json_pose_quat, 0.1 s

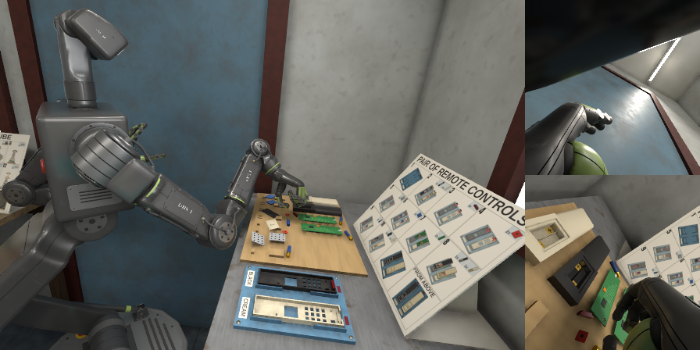R 549 -245 43, -10 -35 -93, 81 -57 13, 10, tips 17 30 107, 17 65 108, 6 44 74, -10 40 66, -21 39 60. L 218 148 204, 84 -24 49, 44 -24 -86, 96, tips 15 12 123, 21 -106 124, 4 -106 125, -13 -107 122, -28 -104 102. Base. Camera -18 -821 435, 56 76 -33, 81 -58 8
{"right": {"position": [0.549, -0.245, 0.043], "rotation": [0.137, 0.878, 0.442, -0.123], "gripper": 0.010, "thumb": [0.017, 0.030, 0.107], "index": [0.017, 0.065, 0.108], "middle": [0.006, 0.044, 0.074], "ring": [-0.010, 0.040, 0.066], "little": [-0.021, 0.039, 0.060]}, "left": {"position": [0.218, 0.148, 0.204], "rotation": [0.482, -0.326, 0.383, -0.717], "gripper": 0.096, "thumb": [0.015, 0.012, 0.123], "index": [0.021, -0.106, 0.124], "middle": [0.004, -0.106, 0.125], "ring": [-0.013, -0.107, 0.122], "little": [-0.028, -0.104, 0.102]}, "base": [0.000, 0.000, 0.000]}

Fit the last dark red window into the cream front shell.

{"right": {"position": [0.541, -0.242, 0.043], "rotation": [0.165, 0.862, 0.442, -0.186], "little": [-0.021, 0.039, 0.059]}, "left": {"position": [0.218, 0.149, 0.203]}}
